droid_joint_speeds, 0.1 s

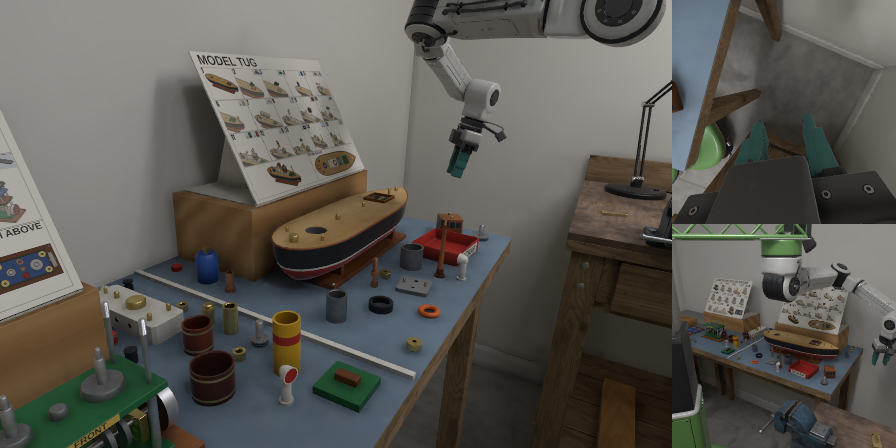R joints -35 93 118 93 -81 -72 -135, 801 -12 115, 6 24 -97, 96 -27 -1, 40. Torso joints 553. Base. Camera -320 697 376, 90 -28 -32, -29 -96 3

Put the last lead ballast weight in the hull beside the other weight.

[-0.07, -0.08, 0.04, -0.63, -0.19, -0.20, -0.26, 0.57, -0.009, 0.000, 0.000, 0.00]
